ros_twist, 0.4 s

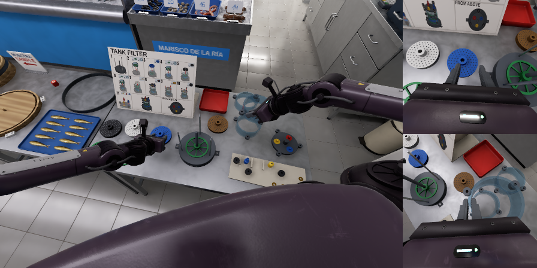R 469 -334 176, 50 29 -82, 50 -87 0, 7. L 531 46 78, 63 -33 -71, -47 -88 0, 44. Base. Head -17 58. Camera 121 -22 711, 50 -15 -85, -29 -96 0

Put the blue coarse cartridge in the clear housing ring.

right_twist: {linear: {x: -0.027, y: 0.217, z: 0.084}, angular: {x: 0.00, y: 0.01, z: -0.06}}
right_gripper: {position: 0.000}
left_twist: {linear: {x: 0.111, y: 0.000, z: -0.058}, angular: {x: 0.01, y: 0.00, z: 0.01}}
left_gripper: {position: 0.044}
cmd_vel: {linear: {x: 0.000, y: 0.000}, angular: {z: 0.000}}
head: {pan: 0.00, tilt: 0.00}
